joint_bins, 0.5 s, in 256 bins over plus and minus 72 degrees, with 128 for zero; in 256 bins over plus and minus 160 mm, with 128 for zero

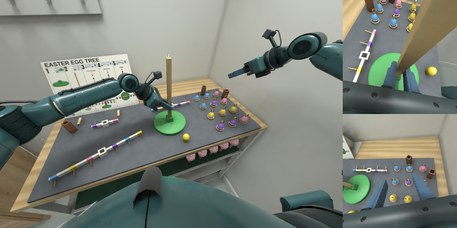R joints 87 78 -73 101 93 -55 -2, 550 -363 1116, 68 32 -66, 43 -90 0, 56. L joints 79 25 -83 88 97 -50 -24, 516 -59 992, 12 -70 -71, -99 -17 0, 15. Torso joints 409. Base. Camera 110 -12 1340, 71 -10 -70, -14 -99 0

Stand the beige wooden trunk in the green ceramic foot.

128 128 128 128 128 128 128 129 126 128 127 127 127 130 127 0 128 128 128 128
